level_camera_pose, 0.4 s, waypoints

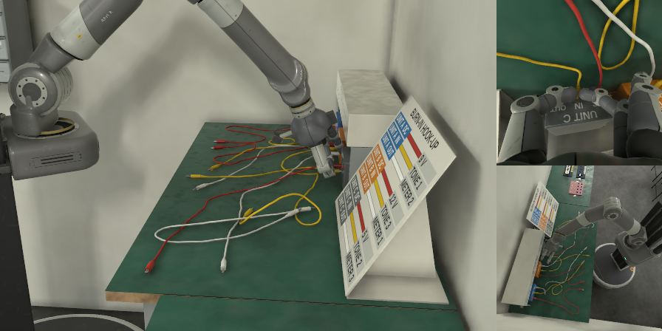R 212 528 1389, 43 90 12, 10 -18 98, 1, tips 0 -15 159, 30 103 173, 0 10 161, -30 95 176. Base. Camera 560, 0 35 94, 100 0 0
R553632597543590512510482598001t500500500i500500500m500500500r500500500 B500500500

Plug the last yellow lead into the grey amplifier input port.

R554632597543590512510482598000t500511493i500504498m500483489r500497501
